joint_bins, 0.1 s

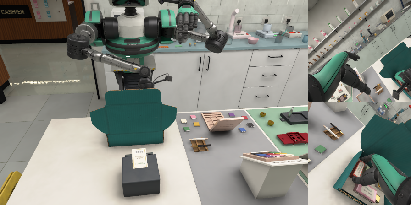R joints 94 10 -105 81 58 -66 79, 543 72 916, -7 -1 -100, 99 7 -7, 65, tips 20 27 126, 22 109 123, 3 105 126, -10 40 66, -22 39 60. L joints 75 53 -30 124 57 -91 40, 491 189 1271, 42 -7 -91, -89 16 -42, 96, tips 15 12 123, 23 -106 124, 6 -106 125, -10 -40 66, -21 -39 60. Torso joints 290. Base. Camera 1266 3 1485, -84 9 -54, 10 99 0

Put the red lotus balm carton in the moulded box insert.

128 129 129 129 129 128 128 135 128 128 128 128 128 128 128 128 128 128 128 128 128 128 128 128 128 128 128 128 128 128 255 128 128 128 128 128 128 128 128 128 128 128 128 128 128 128 128 128 128 128
